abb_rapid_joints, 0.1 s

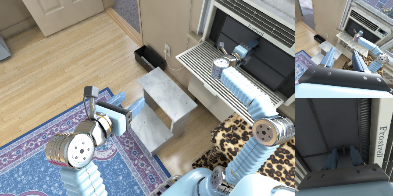R joints 53 2 37 94 69 -76 11, 413 -661 920, 1 -100 -7, 0 -7 100, 40. L joints -50 11 -20 45 25 83 157, 410 -2 1136, 33 -83 -45, -88 -45 17, 55. Torso joints 216. Camera 138 113 1635, 43 -27 -86, -60 -80 -5
T_ROB_R: MoveAbsJ [52.7,2.4,36.5,94.4,69.3,-76.2,10.9], vmax, fine, tool0;
T_ROB_R: g_MoveTo 40.1;
T_ROB_L: MoveAbsJ [-49.6,10.9,-19.6,45.0,25.2,83.2,157.2], vmax, fine, tool0;
T_ROB_L: g_MoveTo 54.7;
Set_torso [215.8];

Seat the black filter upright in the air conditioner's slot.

T_ROB_R: MoveAbsJ [51.1,1.3,37.6,96.7,70.2,-79.1,11.4], vmax, fine, tool0;
T_ROB_R: g_MoveTo 50.1;
